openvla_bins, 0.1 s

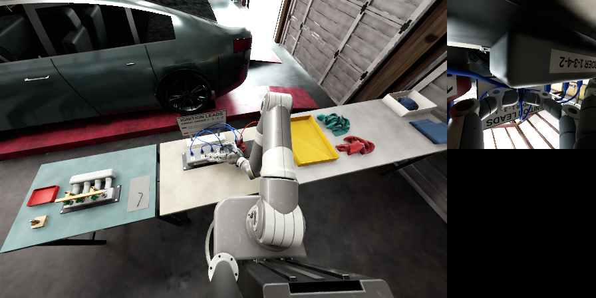R -15 -19 994, -65 -51 56, -75 56 -36, 5, tips 0 -17 158, 30 122 160, 0 12 160, -30 127 155. Base. Camera 1653, 0 -54 -84

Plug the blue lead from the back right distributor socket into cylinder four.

129 129 129 128 128 128 0 128 128 128 128 128 128 128 128 128 128 128 128 128 128 128
